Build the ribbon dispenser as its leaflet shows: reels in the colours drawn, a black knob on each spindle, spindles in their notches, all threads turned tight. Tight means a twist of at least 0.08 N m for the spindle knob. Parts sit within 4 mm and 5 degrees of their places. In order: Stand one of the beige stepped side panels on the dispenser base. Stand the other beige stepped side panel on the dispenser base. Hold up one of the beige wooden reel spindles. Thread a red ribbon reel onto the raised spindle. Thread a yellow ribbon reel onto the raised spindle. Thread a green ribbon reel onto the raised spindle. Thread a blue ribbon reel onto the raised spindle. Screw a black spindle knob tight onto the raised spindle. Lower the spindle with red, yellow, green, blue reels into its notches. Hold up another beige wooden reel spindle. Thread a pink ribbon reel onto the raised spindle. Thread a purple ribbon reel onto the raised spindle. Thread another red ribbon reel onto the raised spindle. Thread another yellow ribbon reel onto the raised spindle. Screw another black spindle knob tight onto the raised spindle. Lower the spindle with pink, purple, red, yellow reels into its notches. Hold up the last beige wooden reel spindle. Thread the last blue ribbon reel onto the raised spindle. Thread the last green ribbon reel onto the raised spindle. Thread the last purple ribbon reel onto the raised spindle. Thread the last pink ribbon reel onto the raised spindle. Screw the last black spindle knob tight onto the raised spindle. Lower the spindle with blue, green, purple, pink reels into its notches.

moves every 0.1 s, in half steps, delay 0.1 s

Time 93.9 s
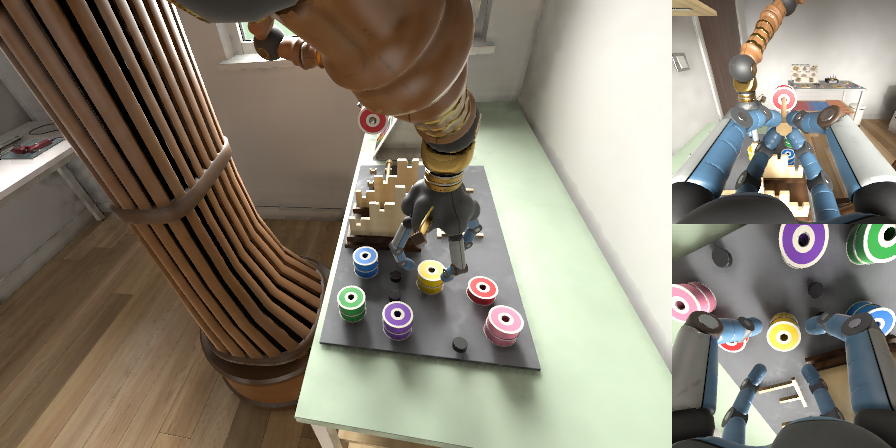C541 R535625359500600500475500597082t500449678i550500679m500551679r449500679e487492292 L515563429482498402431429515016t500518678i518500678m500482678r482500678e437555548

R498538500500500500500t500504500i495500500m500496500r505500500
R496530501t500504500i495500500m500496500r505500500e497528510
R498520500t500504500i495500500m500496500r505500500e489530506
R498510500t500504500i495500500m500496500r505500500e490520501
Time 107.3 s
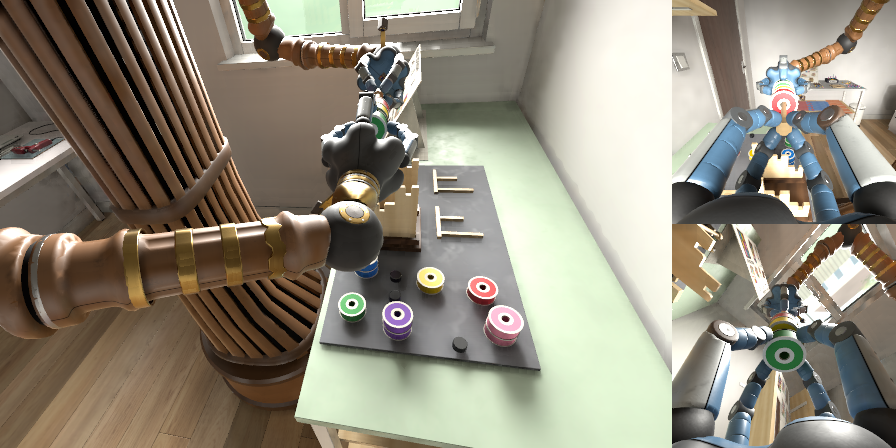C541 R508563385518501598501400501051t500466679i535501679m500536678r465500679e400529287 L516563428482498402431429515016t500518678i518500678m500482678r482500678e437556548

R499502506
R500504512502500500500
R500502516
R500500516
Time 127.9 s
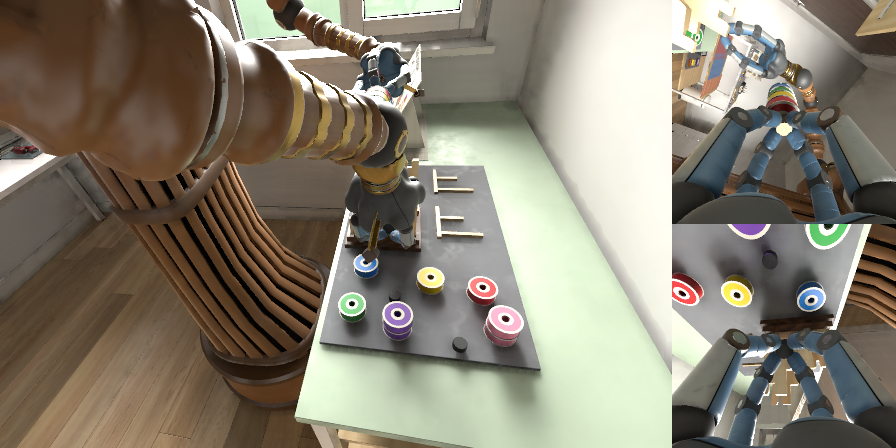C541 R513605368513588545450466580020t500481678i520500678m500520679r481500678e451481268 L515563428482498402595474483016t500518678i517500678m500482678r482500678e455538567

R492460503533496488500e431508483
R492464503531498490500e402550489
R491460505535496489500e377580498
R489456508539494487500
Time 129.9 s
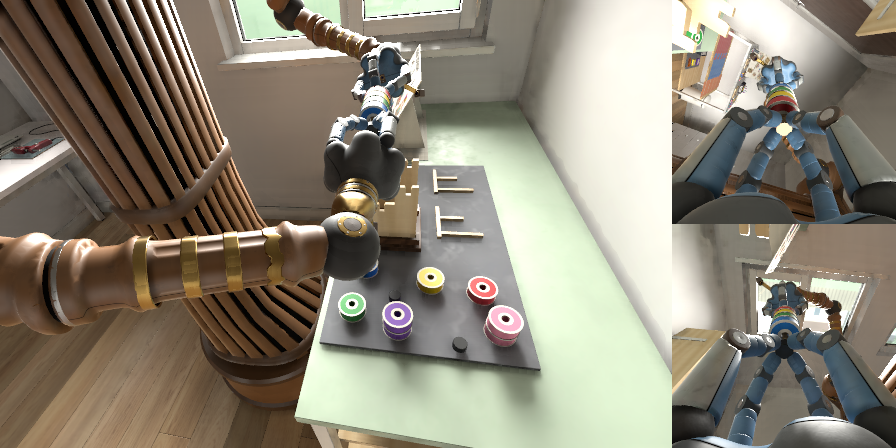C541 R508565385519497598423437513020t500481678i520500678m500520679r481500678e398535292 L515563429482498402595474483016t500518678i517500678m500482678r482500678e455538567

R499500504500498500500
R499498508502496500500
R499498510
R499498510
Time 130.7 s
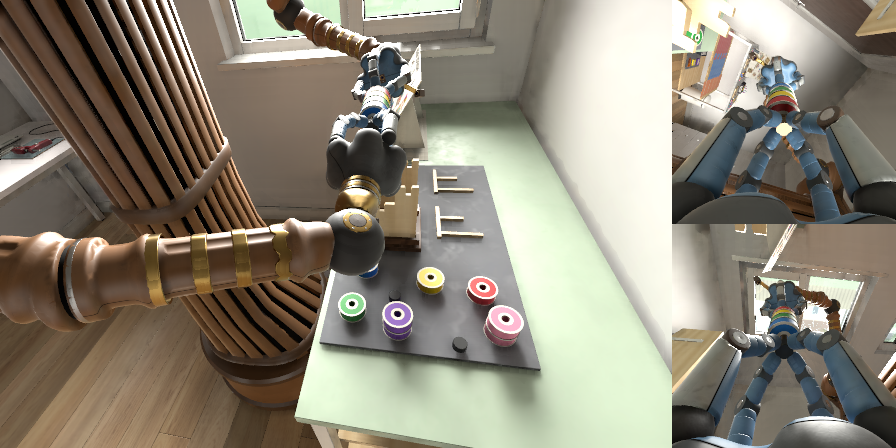C541 R508565388517496598423437511020t500481678i520500679m500520679r481500678e400536293 L516563429482498402595474483016t500518678i518500678m500482678r482500678e455538567

hold
hold
R498498502498498500500
R499498506499496506500 L498498500499500494500
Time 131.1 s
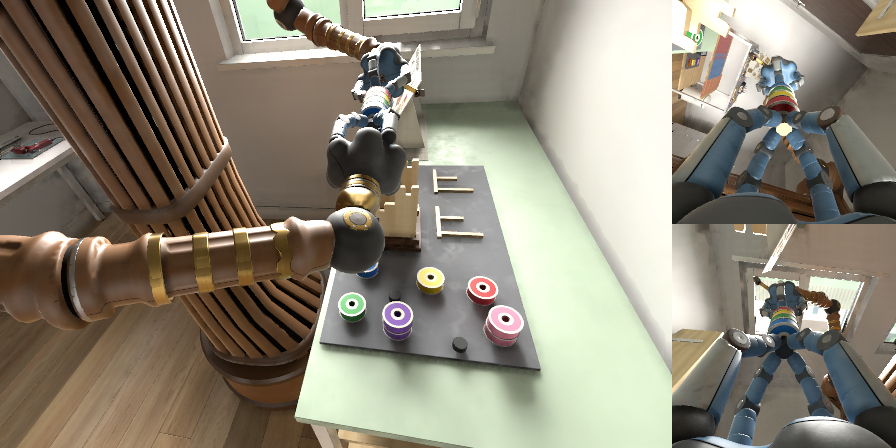C541 R508565388517497598423437511020t500481678i520500679m500520679r481500678e400536293 L516563429482498402595474483016t500518678i518500678m500482678r482500678e455538567

R499498504506496546500r516499492e528474470 L498498500493498459500
R498498502513498587500e538450451 L498498500484498423500
R498496502517498603500e543442446 L496498499482498408500
R496496501518498607500e546442450 L496498499481498404500
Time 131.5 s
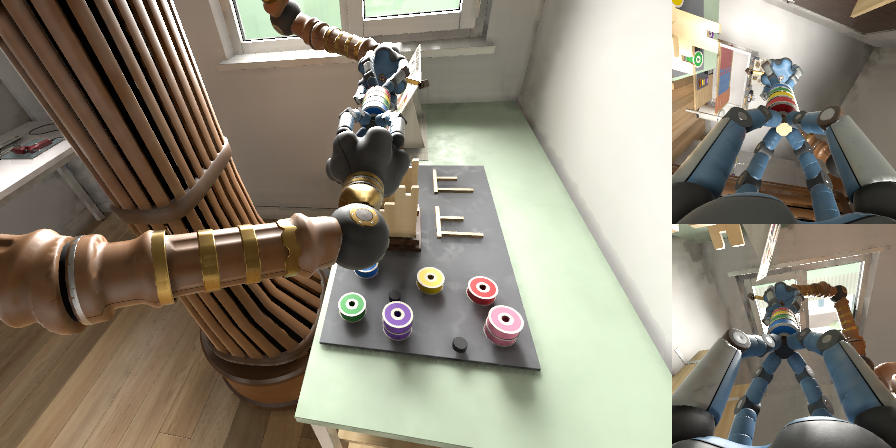C541 R508564389516497599458409504019t500481678i520500679m501520679r481500678e407527284 L516563429482497402578439487016t500518678i518500678m500482678r482500678e448545562

R496498503518498607500e548440453 L498500498481498404500
R496498502518500605500e551440459 L498500500482498406500
R498498502517500601500 L498498500484498409500
R499496504516498595500e528470482 L498498500485498413500e479526460
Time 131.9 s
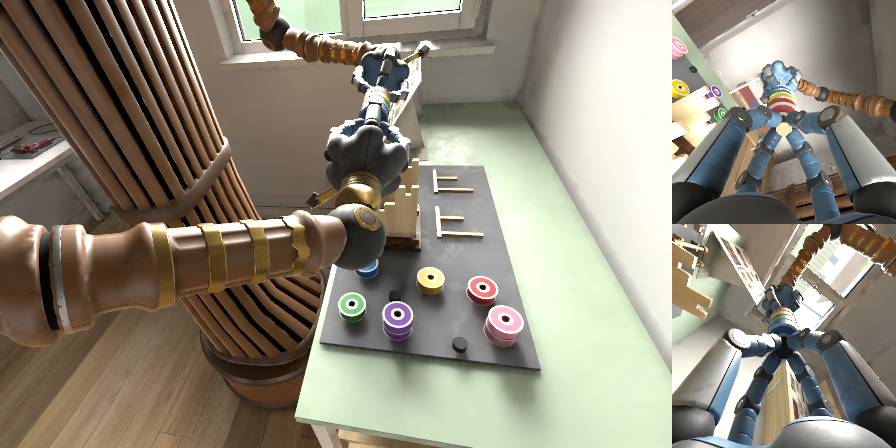C541 R508564389517497598537408491019t500481678i520500678m501520679r481500678e417514275 L515563429482497402517401500016t500518678i518500678m500482678r482500678e440553552

R497494504516498593500e507490495 L498498500483498415500
R496496503516500593500e498498498 L498498500483498417500
R496496503516500593500e496498499 L498498500485498417500
R496496503516500593500e498498498 L498498500485498417500
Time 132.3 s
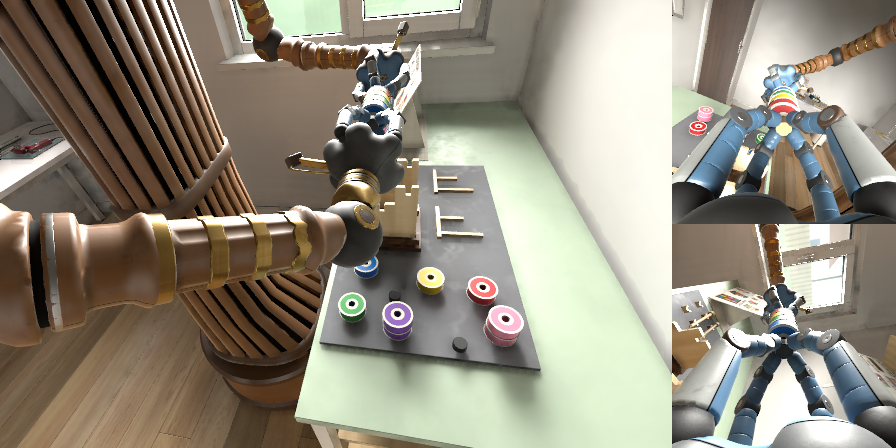C541 R508564389519498598589457482020t500481678i520500678m501520679r481500678e418512274 L516563429482497402454412511016t500518678i518500678m500482678r483500678e435558544

R496496503514500591500e498496498 L498498500485500417500
R499498504516500591500e500496498 L498500500485498417500
R499496504516502593500e502494498 L498500502483498417500
R496496503516502591500e501492496 L496498501483500419500
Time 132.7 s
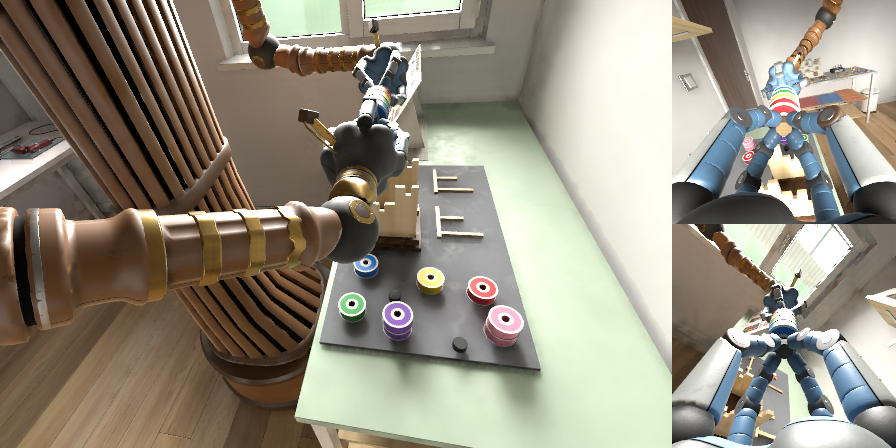C541 R508563389519500598594527481019t500481678i520500678m501520679r481500678e418510273 L516563429482498402411459517016t500518678i518500678m500482678r483500678e432561537

R496496502516502589500e501492496 L496498501486498421500
R498496502516502589500e503494496 L498498500486498421500
R499496504516502589500e506494497 L498498502485498419500
R499496504516502589500e506494497 L498498502485498419500
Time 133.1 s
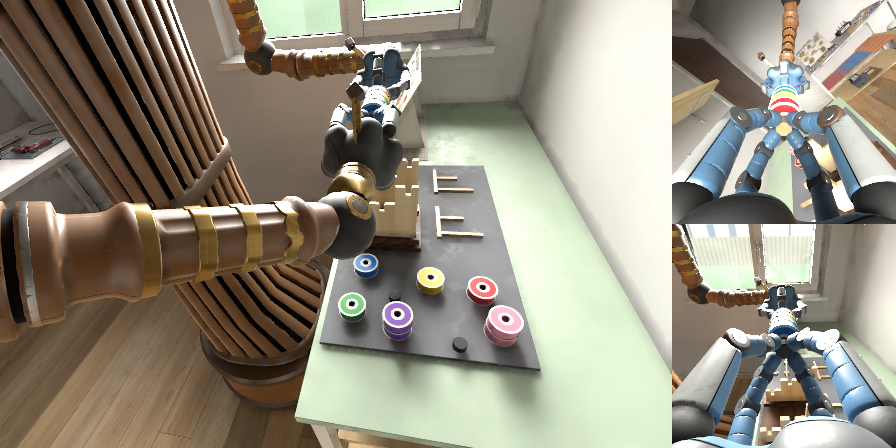C541 R508563389520502598554583487020t500481678i520500679m501520679r481500678e418508272 L516563428482497402404520517016t500518678i518500678m500482678r483500678e430563532

R498496502516502591500e506494497 L498498500485498419500
R498498502516502591500e506496497 L496500501485500419500
R498498502516502591500e506496499 L498498500485500417500
R499498504516504593500e506498499 L498498500485498417500
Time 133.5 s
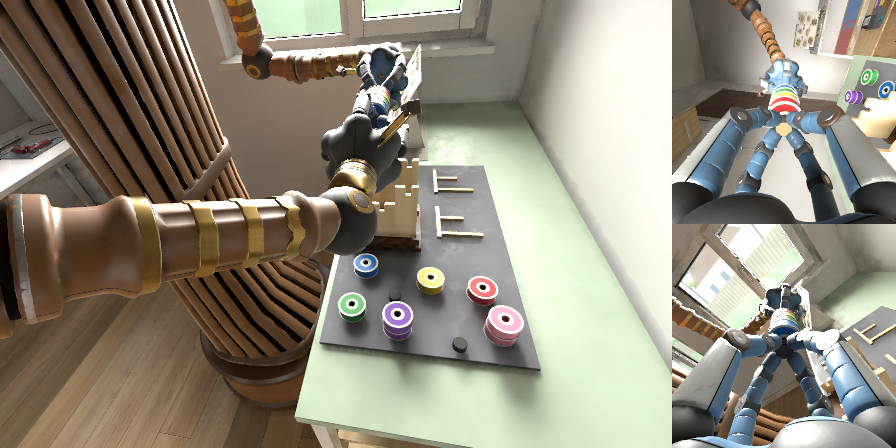C541 R508562389519504598488599499019t500481678i520500678m501520679r481500678e419507271 L515563428482498402434574511016t500518678i518500678m500482678r483500678e429565527

R499498504516504593500e506498499 L496498503485498417500
R499498504516502593500e508500501 L498498502483498417500
R501498504516502593500e508500501 L498498500483498417500
R501500504518502592500e508502501 L498500500485498417500
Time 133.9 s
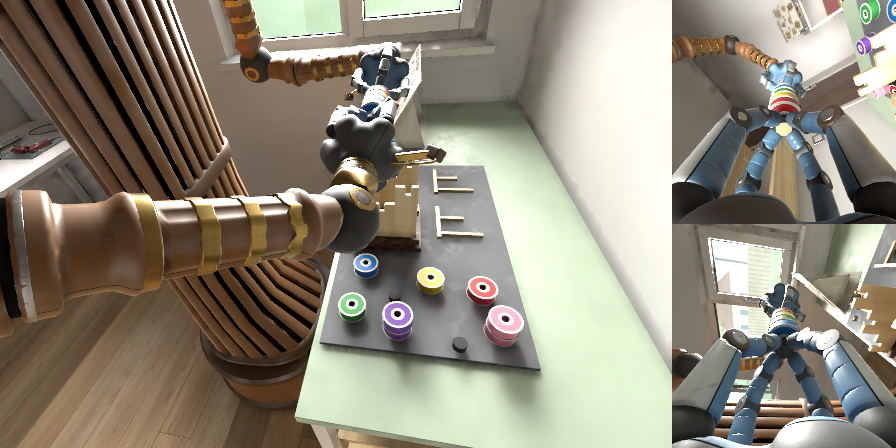C541 R508562389518505598426566510019t500481678i520500679m501520679r481500678e420506271 L516563428482497402491600499016t500518678i518500678m500482678r483500678e427566524

R499500504518502592500e506504501 L498498502485498417500
R497498504516502593500e504502501 L498498502485498417500
R499498504516502593500e504502501 L496498501485498415500
R498498502511502571500e504502501 L496498501488498435500
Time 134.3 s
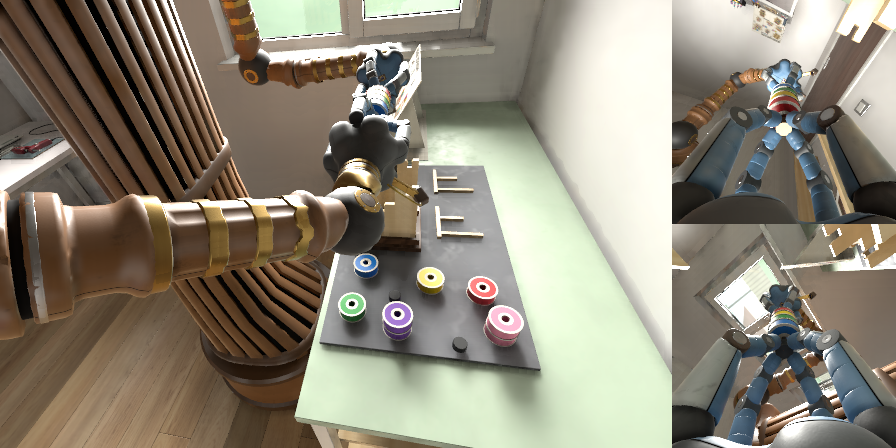C541 R508562389517504599401500517019t500481678i520500679m501520679r481500678e421507271 L516563429482498402552584488016t500518678i518500678m500482678r483500678e427566521

R498500502504502534500 L498500500494500471500
Lt501487493i478500487m501523486r523498485
R499498504 L498498502
hold
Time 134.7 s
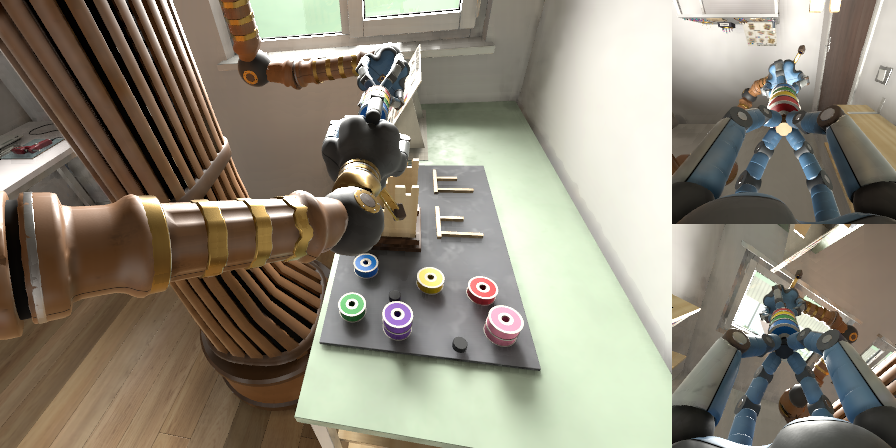C541 R508563389517504598405475517019t500481678i520500679m501520679r481500678e421507271 L516563428481497402569571485016t500518678i518500678m500482678r483500678e427567521

Rt500506497i491500495m500491495r508499496
R499500504t500501500i499500500m500499500r501500500e497510504
Rt500499500i501500500m500501500r499500500e495514507
Rt500498500i501500500m500502500r498500500
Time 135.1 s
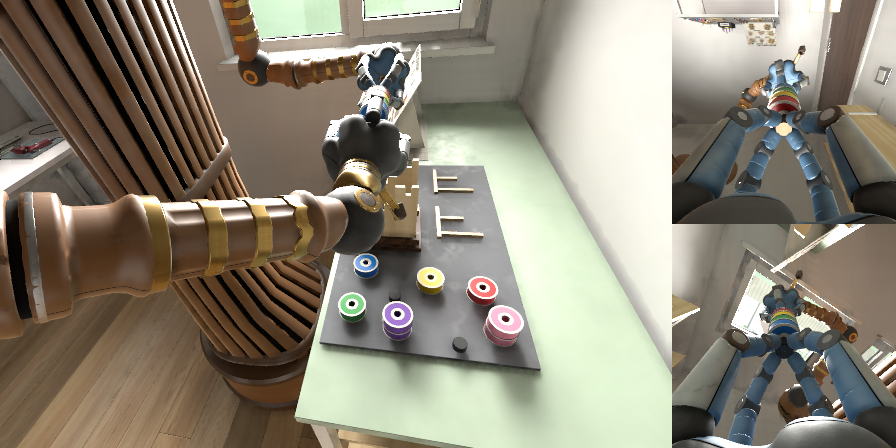C541 R508563389517504598405476517021t500480679i521500679m501521679r480500679e420508272 L516563429481498402569571485016t500518678i518500678m500482678r483500678e427567521

Rt500498499i502500499m500502499r498500499
Rt500497500i502500500m500503500r497500500
Rt500491500i509500500m500508500r491500500
R498498502500500500500t500487501i515500500m499513501r486500501
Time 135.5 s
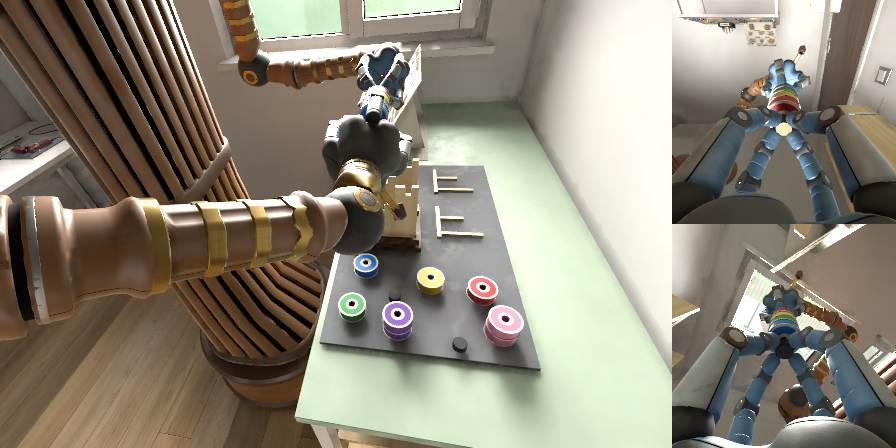C541 R508563389517504598405476517027t500477678i524500679m501524679r477500678e420508272 L515563428481498402569571485016t500518678i518500678m500482678r483500678e427567521

Rt500485500i515500500m499515500r485500501
hold
Rr494500500
hold
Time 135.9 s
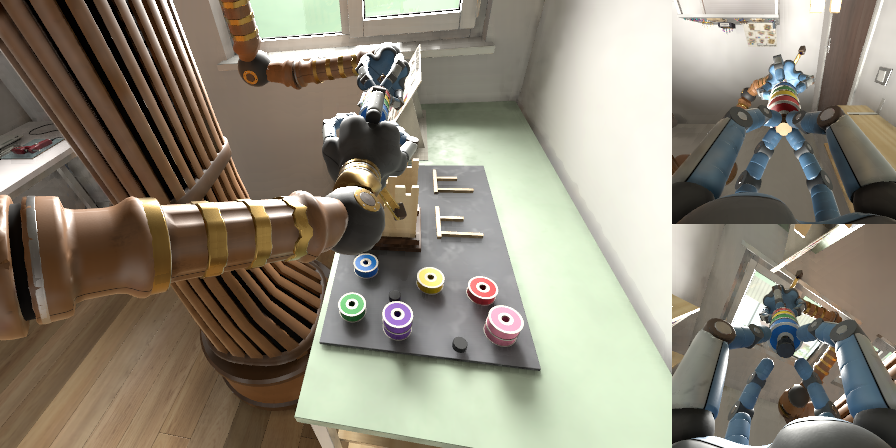C541 R508563389517504599405476517058t500461679i539500679m500538679r462500679e420508272 L515563428481498402569571485016t500518678i518500678m500482678r483500678e427567521

R498502502497498478500e481526513 L498498502502500514500
R498504502490498441500 L498498502507500539500
R496504503487498415500 L496498503510500559500
R496502503483496401500 L496498503511502569500e505496509
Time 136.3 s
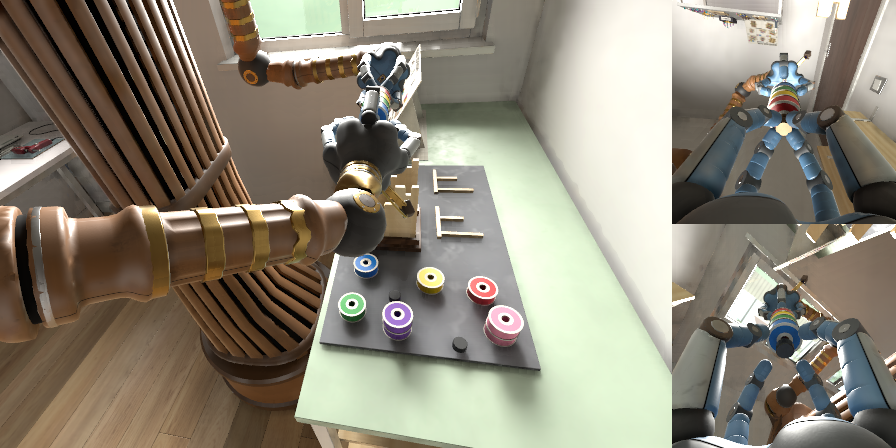C541 R508563389517503599402506517060t500460679i540500679m500540679r461500679e412517277 L516563428482498402553584489016t500518678i518500678m500482678r483500678e427566522

R498500502483496399500 L498500502511502571500
R500500502484496407500 L500500502511502565500t501488494i477499487r523499486
R499500504485496415500e478538531 L498498502510502559500t501488494e505500509
R499498504487496413500 L498498502510502561500t501487493
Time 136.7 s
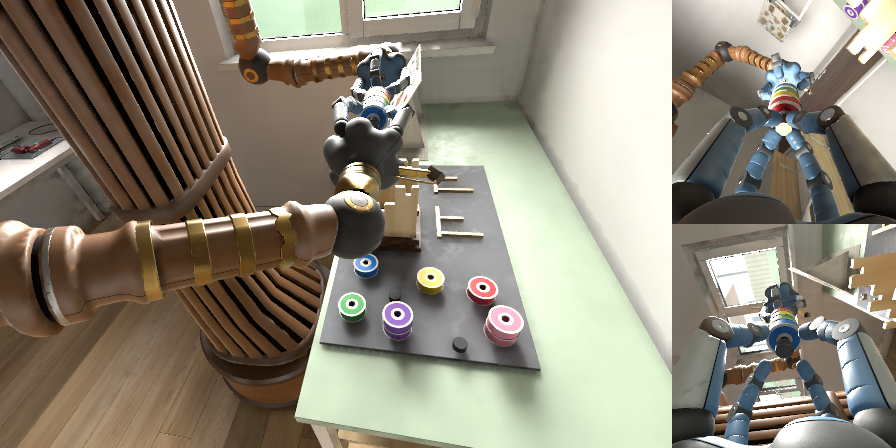C541 R508564389516503599431572509060t500460679i540500679m500540679r461500679e404529286 L516563428482498402505600497016t500518678i518500678m500482678r483500678e428566524

R498498502485496403500 L498498502511502567500
R498498502483498397500e471552554 L496498502513502571500e504496514
R496498503482496395500 L496498503514502573500
R498498502483496397500 L498498502511502571500
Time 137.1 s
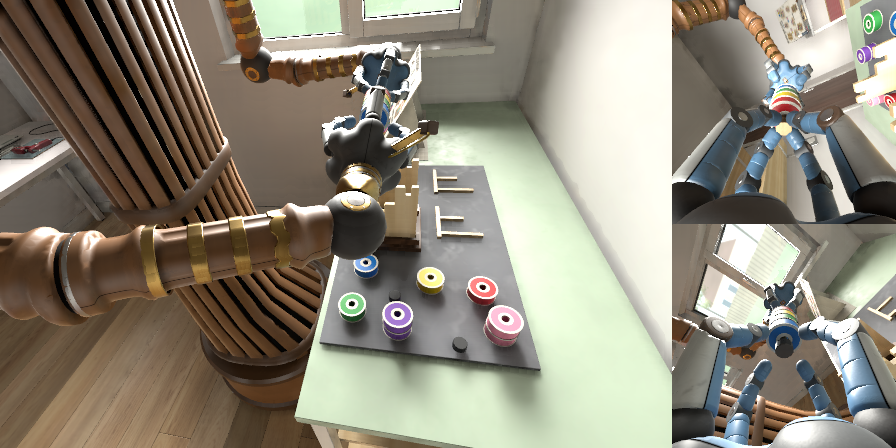C541 R508564389517503599499600497060t500460679i540500679m500540679r461500679e397540298 L515563428481498402454588507016t500518678i518500679m500482678r483500678e428565527

R500498502483496403500e490534544 L500500502511500565500e506494513
R498498502484496407500e501516520 L498500502510500563500
R498500502486496409500e504504503 L496498503510502563500t501487493i477499485
R498500502486496409500e506500499 L498498500510502563500t501487493
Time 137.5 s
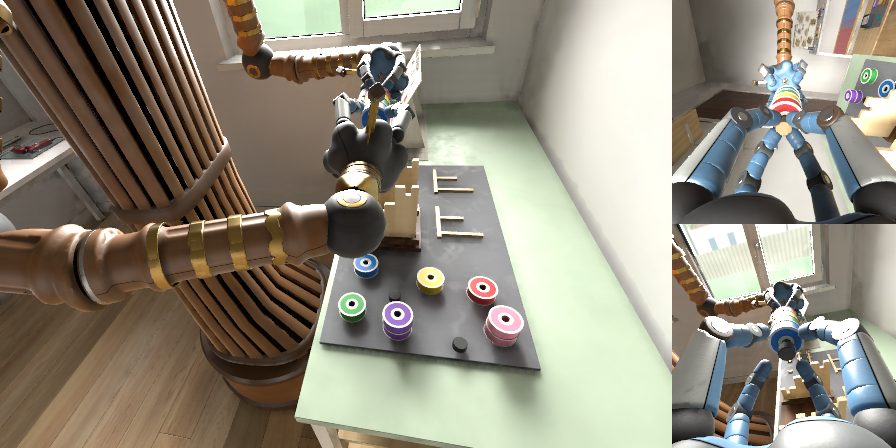C541 R508564389516503599567573487060t500460679i540500679m500540679r461500679e395545304 L515563429482498402417553514016t500518678i518500679m500482678r483500678e429564530

R498498502484496409500e504500499 L498498500510502563500t501487493
R498498502484496409500e502500500 L498500502510500563500t501487493
R498498500484496407500e502500498 L498498502510500563500t501487493
R498498500484496407500e502498498 L498498502510502563500t501487493r522498486
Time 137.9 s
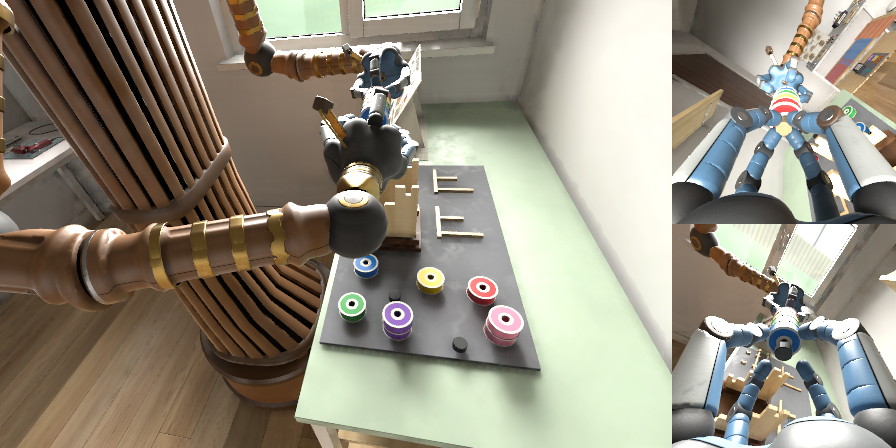C541 R508564390516503599598510484060t500460679i540500679m500540679r461500679e395545304 L516563428482498402402506518016t500518678i518500679m500482678r483500678e431562534

R498498502484496409500e502498498 L498498502510502563500t501487493
R498498502486498409500e502498498 L498498502511502565500t501487493
R498498502486498409500e501500496 L496500501511502565500t501487493
R496500501484496407500e502498498 L496500501510500563500t501487493
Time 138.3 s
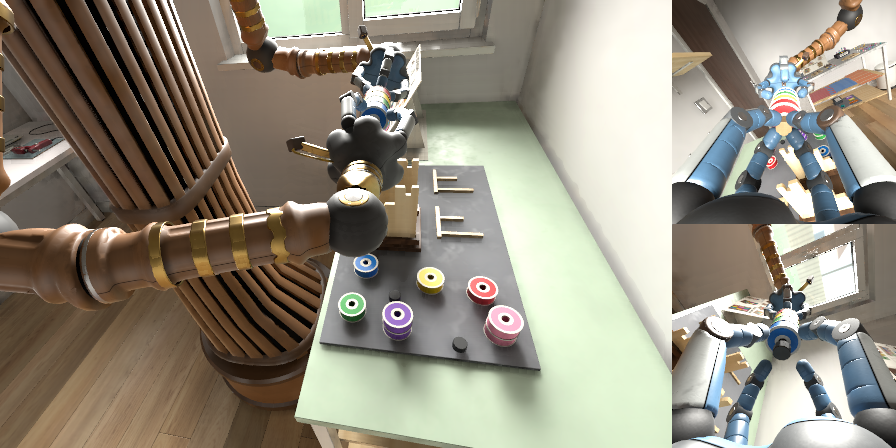C541 R508564390516503599581442489060t500460679i540500679m500540679r461500679e395544304 L516563428481497402412457518016t500518678i518500679m500482678r483500678e433561538

R496500501484496407500e502498498 L498498502512500563500t501487493
R498498500484496409500e502498498 L498498502510502563500t501487493i476499485
R498498502484496409500e502500498 L498498502510502563500t501487492
R498498502486498407500e502498498 L498498502510502563500t501487492
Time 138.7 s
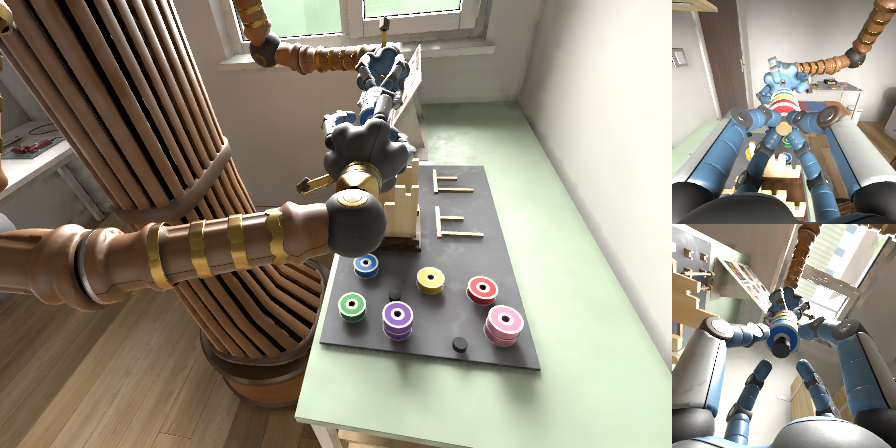C541 R508564389516504599523403501060t500460679i540500679m500540679r461500679e395544303 L515563428481497402443419513016t500518678i518500678m500482678r483500678e435558544

R498500502486498407500e500498498 L498498500510500563500t501487492
R498500500486498421500e502498498 L498498502509500555500t501487493r522499487
R496498501492498457500 L496498501506500529500t501487493
L496500502501500508500t501487493
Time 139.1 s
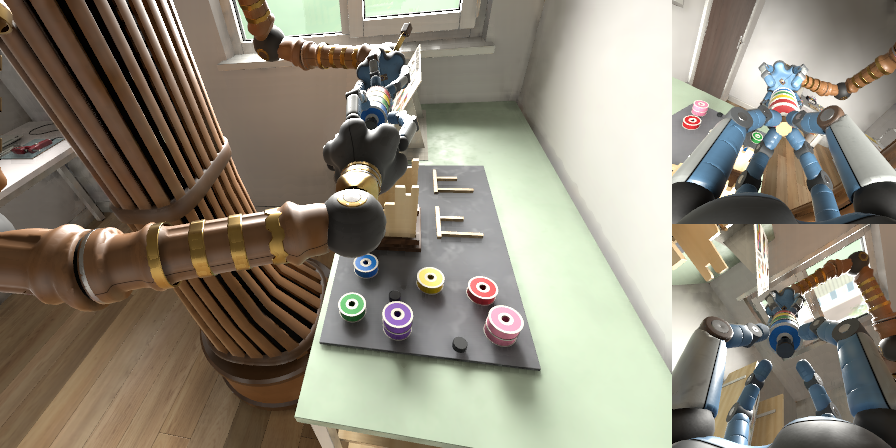C541 R508564390516504599462408510060t500460679i540500679m500540679r461500679e395544303 L516563429482498402483402506016t500518678i518500678m500483678r483500678e438555548

R498498502500500498500 Lt501487492
Lt501487492
R498500500 Lt501487492
R496502501502500500500t500503500i496500500m500496500r504500500e501496494 Lt501487493
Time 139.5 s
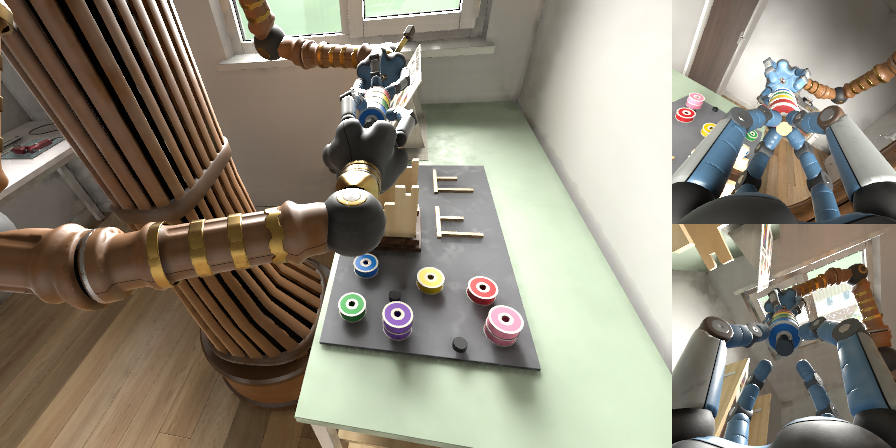C541 R508564390516504599460409510060t500460679i540500679m500540679r461500679e395544304 L515564429482498402484401505016t500518678i518500678m500483678r483500678e438555548

R494506501508504499500t500509500i490500500m500491500r509500500e500490488 Lt501487493
R494510499512506498500t500511500i488500500m500488500r512500500e496490488 Lt502487493
R496508499510506499500t500501500i497500499m500498499r502500499e497494494 L498498500t502486493
R496506499506504499500t500504498i493500497m500493497r507500497e498498498 Lt502486492m501522487
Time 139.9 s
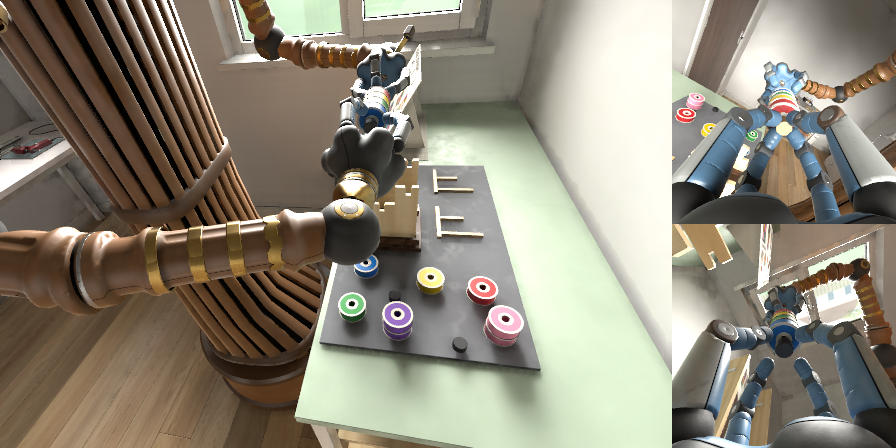C541 R508565389519498598459409506042t500469679i531500679m500531679r469500679e394542302 L515564429482498402483402505016t500518678i518500678m500483678r483500678e438555548

Rt500503500i497500500m500497500r503500500 Lt502486492
Rt500502500i498500500m500498500r502500500 Lt502486492
Rt500503499i495500498m500496498r504500498 Lt502487492
Rt500499501i501500501m500501501r499500501 Lt502487492
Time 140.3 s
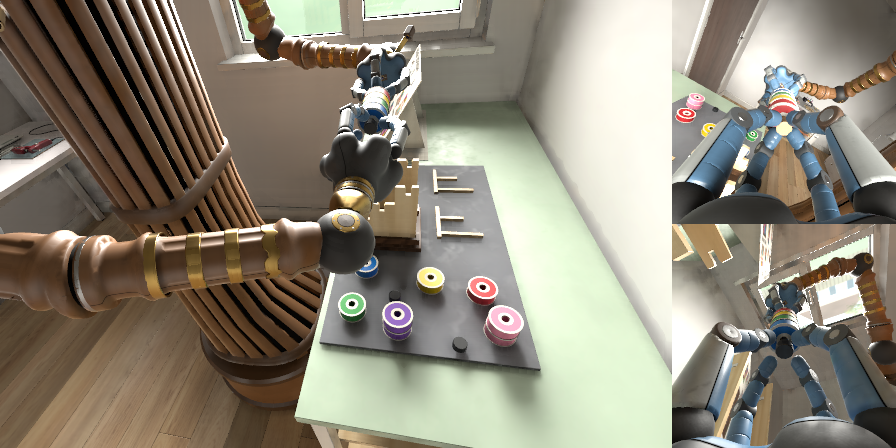C541 R507566389520496598459409505035t500472678i526500677m500527677r474500677e394542302 L515563429482498402483402505016t500518678i518500678m500483678r483500678e438555548

Rt500499501i500500501m500501501r499500501 Lt502486492
Rt500502499i497500499m500497499r503500499 Lt502486492
R496498503t500506497i492500496m500492496r508500496 Lt502486492
Rt500502501i500500501m500499501r501500501 Lt502487492r521498487
R498498502t500500501i500500501m500501501r500500501 Lt502486492
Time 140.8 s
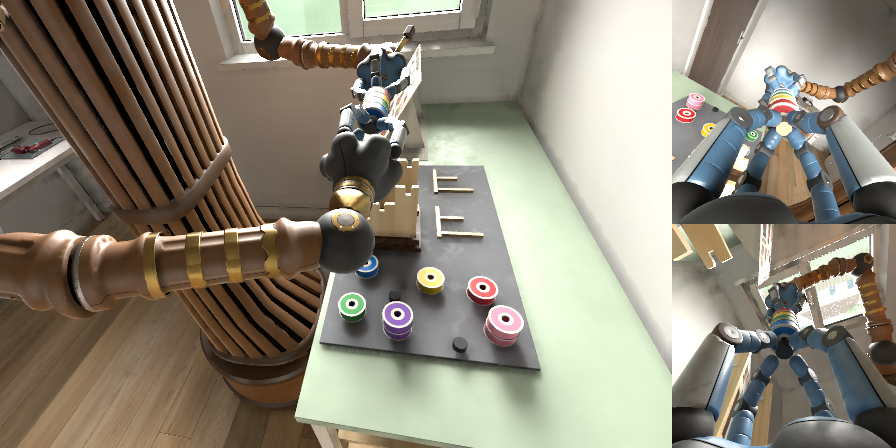C541 R507566389520496598459409505029t500475677i522500676m500523676r477500676e394542302 L515563428482498402483402505016t500518678i518500678m500483678r483500678e438555548

Rt500502499i496500499m500497499r503500499 Lt502486492
Rt500500501i502500501m500502501r498500501 Lt502486492
Rt500499501i502500502r498500502 Lt502487492
Rt500502501i499500502m500500502r500500502 Lt502487492
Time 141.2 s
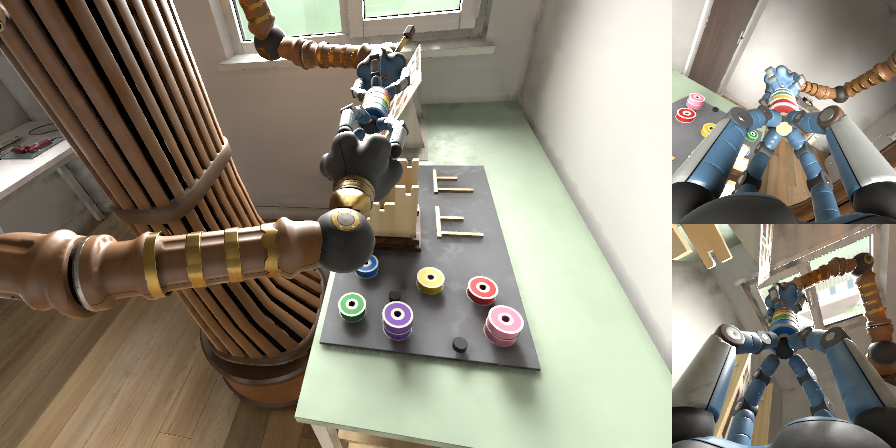C541 R507566389520496598459409505032t500474679i524500678m500525678r475500678e394542302 L515564429482498402483402505016t500518678i518500678m500483678r483500678e438555548

Rt500505500m500497501r503500501 Lt502486492
Ri494500500r505500500 Lt502486492
Rt500504500i494500500m500495500r505500500 Lt502486492
Rt500505500i494500500m500495500r506500500 Lt502486492
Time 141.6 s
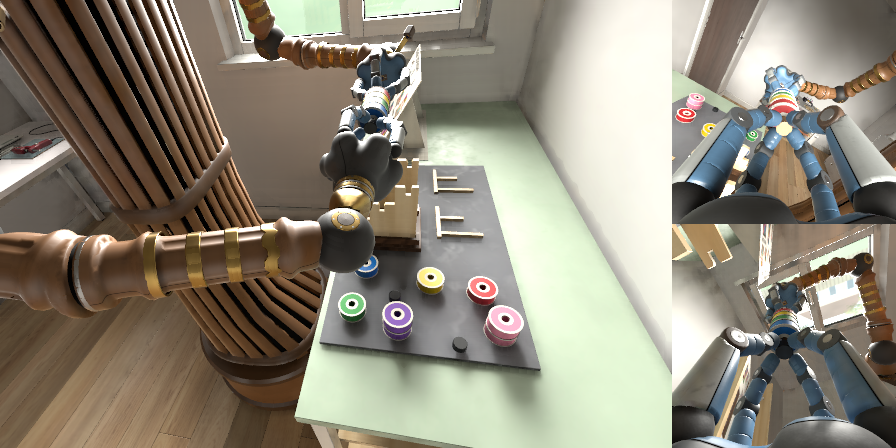C541 R507566389520496598459409505024t500479679i520500680m500523679r478500680e394542302 L515563429482498402483402505016t500518678i518500678m500483678r483500678e438555548

Ri500500499m500499500r501500499 Lt502486492
Rt500502499i494500497m500496498r506500497 Lt502486492
Rt500504497i489500494m500491495r510500494 Lt502486492i475499484
Rt500505496i488500494m500489494r511499494 Lt502486492
Rm500490495 Lt502486492
R498494502498500500500m500491496r510500495e508490487 Lt502486492
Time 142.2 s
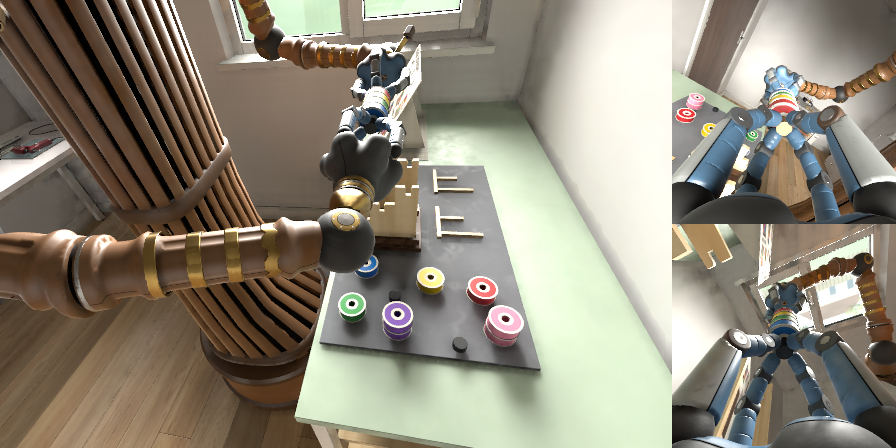C541 R507566389520496598459409505021t500480678i519500679m500521679r479500679e394542302 L515564428482498402483402505016t500518678i518500678m500483678r483500678e438555548

R500488502494498501500e514478470 Lt502486492
R500484500492498501500m500492496e519470461 Lt502486492
R502484500490498501500e519466459 L498498500t502486492i476499485
R500488500e514476472 Lt502487492
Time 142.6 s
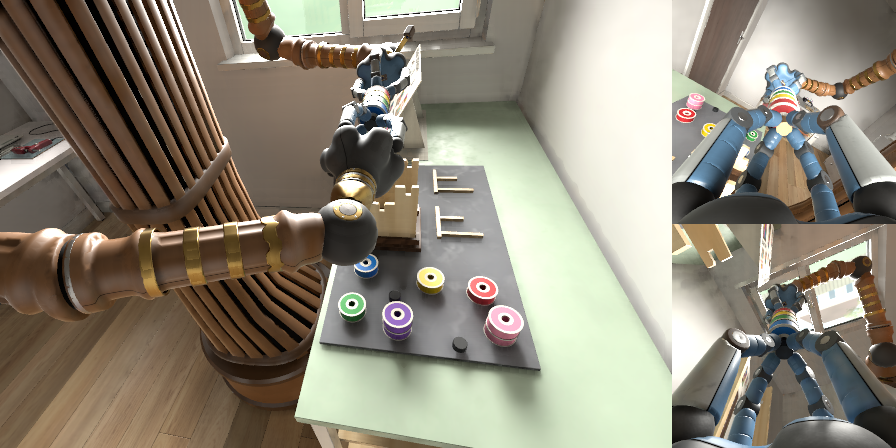C541 R508564389519501598460409508021t500480678i519499679m500521679r479500679e397536294 L516563429482497402484402506016t500518678i518500678m500483678r483500678e438555548

R498494502498500500500e507490489 Lt502487492
Lt502487493
Lt502487493
Lt502487493
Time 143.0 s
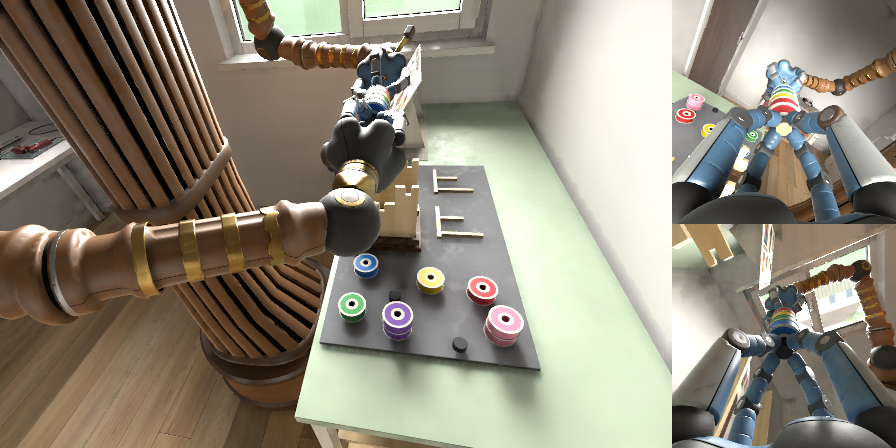C541 R508563389518503598460409510021t500480678i519499679m500521679r479500679e398535292 L516563429482497402484402506016t500518678i518500678m500482678r482500678e437555548

Lt502487493
R498500500500500502500 Lt502487493
R498500500504500530500 Lt502487493
R498498502513502569500e525464462 Lt502487493
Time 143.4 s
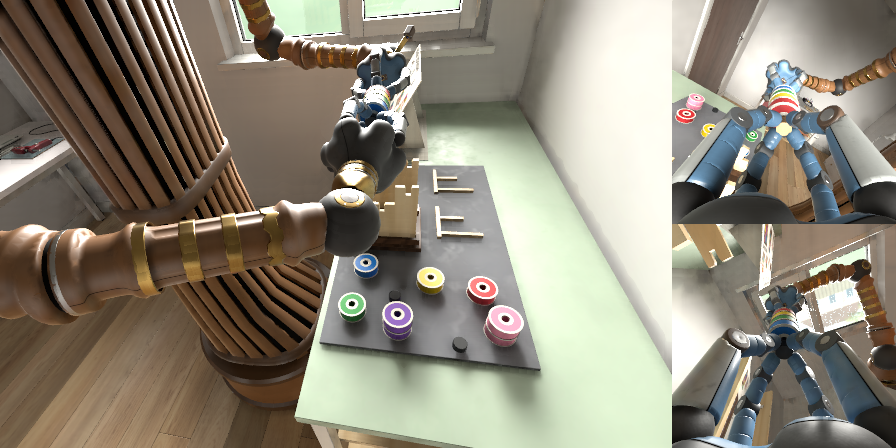C541 R508563389518503598469405509021t500480678i519499679m500521679r479500679e399533291 L515563429482497402484402506016t500518678i518500678m500482678r482500678e438555548

R498498502518502588500 Lt502487492
R498500500516502589500e536452455 Lt502487493
R498500500515502585500e539450457 Lt502487493
R498498502514504579500e525468475 Lt502487493
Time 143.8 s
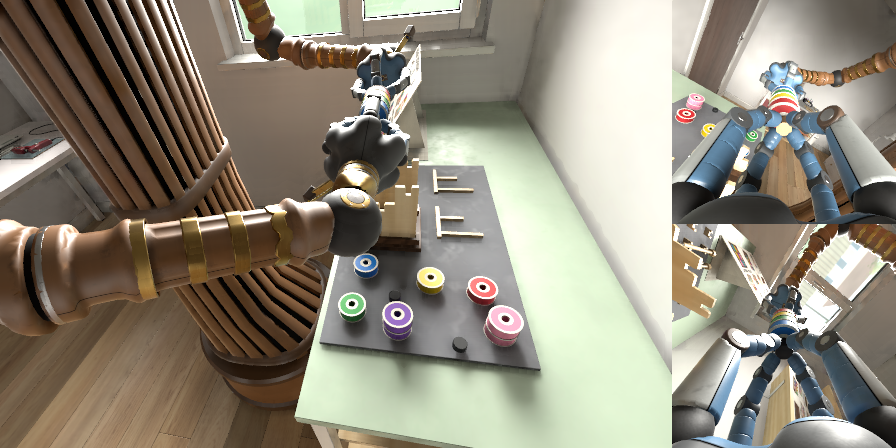C541 R508563389518503598535406497021t500480678i519499679m500521679r479500679e407523281 L516563428482497402484402506016t500518678i518500678m500482678r482500678e438555548

R498498502514502573500e509490493 Lt502487492
R496498503513502569500e504500499 Lt502487493
R498498502512502563500e499506504 Lt502487493
R498498502511502557500e502500500 Lt502487493
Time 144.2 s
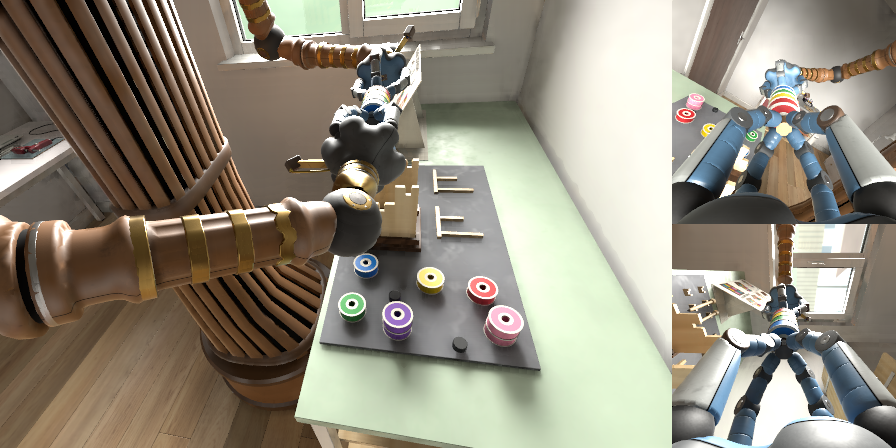C541 R508563389518503598577438488021t500480678i519499679m500521679r479500679e407521280 L515563428482497402484402506016t500518678i518500678m500482678r482500678e437555548

R498498502508502549500e504500499 Lt502487492
R498500500508500543500e502502502 Lt502487492
R498498500506500533500 Lt502487492
R498498502503502524500e502500500 Lt502487493
